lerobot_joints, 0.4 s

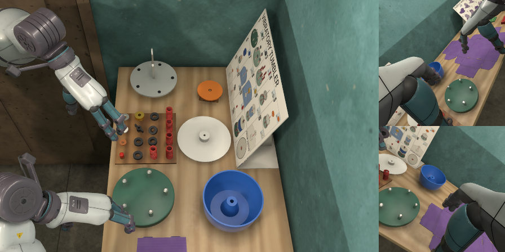R joints 66 16 -54 123 17 -114 61, 597 67 207, 0 -1 -100, 100 0 0, 119, tips 21 -14 152, 30 130 154, 6 130 154. L joints 40 55 -3 125 73 -84 1, 586 314 274, 2 -5 -100, -81 59 -5, 119, tips 21 14 152, 30 -130 154, 6 -130 154. Torso joints 496. Base. Camera 756 -258 1098, 7 55 -83, 100 -8 3
{"right_j1.pos": 66.0, "right_j2.pos": 15.7, "right_j3.pos": -54.2, "right_j4.pos": 122.6, "right_j5.pos": 16.9, "right_j6.pos": -114.0, "right_j7.pos": 61.1, "right_grip.pos": 100, "right_thumb_x.pos": 21.4, "right_thumb_y.pos": -13.6, "right_thumb_z.pos": 151.9, "right_index_x.pos": 29.9, "right_index_y.pos": 129.6, "right_index_z.pos": 153.6, "right_middle_x.pos": 5.8, "right_middle_y.pos": 130.3, "right_middle_z.pos": 154.5, "left_j1.pos": 40.2, "left_j2.pos": 55.4, "left_j3.pos": -2.6, "left_j4.pos": 124.9, "left_j5.pos": 72.7, "left_j6.pos": -83.6, "left_j7.pos": 0.8, "left_grip.pos": 100, "left_thumb_x.pos": 21.4, "left_thumb_y.pos": 13.5, "left_thumb_z.pos": 151.9, "left_index_x.pos": 29.9, "left_index_y.pos": -129.6, "left_index_z.pos": 153.6, "left_middle_x.pos": 5.8, "left_middle_y.pos": -130.1, "left_middle_z.pos": 154.5, "t1.pos": 495.5, "forward.pos": 0.0, "left.pos": 0.0, "turn_left.pos": 0.0}

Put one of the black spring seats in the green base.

{"right_j1.pos": 66.0, "right_j2.pos": 15.7, "right_j3.pos": -54.1, "right_j4.pos": 122.7, "right_j5.pos": 17.0, "right_j6.pos": -114.0, "right_j7.pos": 61.1, "right_grip.pos": 100, "right_thumb_x.pos": 21.2, "right_thumb_y.pos": -13.5, "right_thumb_z.pos": 151.9, "right_index_x.pos": 30.0, "right_index_y.pos": 129.5, "right_index_z.pos": 153.6, "right_middle_x.pos": 5.7, "right_middle_y.pos": 130.2, "right_middle_z.pos": 154.5, "left_j1.pos": 50.6, "left_j2.pos": 58.3, "left_j3.pos": -18.4, "left_j4.pos": 120.2, "left_j5.pos": 77.7, "left_j6.pos": -76.0, "left_j7.pos": -4.6, "left_grip.pos": 100, "left_thumb_x.pos": 21.4, "left_thumb_y.pos": 13.5, "left_thumb_z.pos": 151.9, "left_index_x.pos": 29.9, "left_index_y.pos": -129.6, "left_index_z.pos": 153.6, "left_middle_x.pos": 5.8, "left_middle_y.pos": -130.1, "left_middle_z.pos": 154.5, "t1.pos": 495.2, "forward.pos": 0.0, "left.pos": 0.1, "turn_left.pos": 0.0}
